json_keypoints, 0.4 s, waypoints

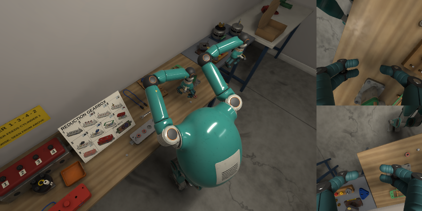R 360 -500 257, 0 0 -100, 0 100 0, 42, tips 0 -30 130, 12 29 131, -12 29 131. L 379 -111 113, -1 0 -100, 79 61 0, 42, tips 0 30 129, 12 -29 131, -12 -29 131. Base. Camera -279 524 1195, 50 -30 -81, -49 -87 2
{"right": {"points": [359.8, -500.2, 377.2, 359.9, -531.2, 257.2, 359.9, -469.0, 257.3], "thumb": [0.0, -30.4, 129.5], "index": [11.5, 28.9, 130.6], "middle": [-11.5, 28.9, 130.6]}, "left": {"points": [379.7, -111.4, 233.3, 403.7, -91.9, 113.2, 354.6, -129.9, 113.3], "thumb": [0.0, 30.3, 129.4], "index": [11.5, -29.0, 130.8], "middle": [-11.5, -28.7, 130.6]}, "base": [0.0, 0.0, 0.000]}

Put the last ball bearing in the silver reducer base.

{"right": {"points": [360.0, -499.3, 377.4, 360.0, -530.4, 257.4, 360.0, -468.2, 257.4], "thumb": [0.0, -30.5, 129.7], "index": [11.5, 28.7, 130.7], "middle": [-11.5, 28.7, 130.7]}, "left": {"points": [379.9, -110.5, 233.2, 403.8, -91.2, 113.1, 354.7, -129.2, 113.3], "thumb": [0.0, 30.2, 129.4], "index": [11.5, -29.1, 130.9], "middle": [-11.5, -28.8, 130.5]}, "base": [5.7, -47.8, -0.041]}
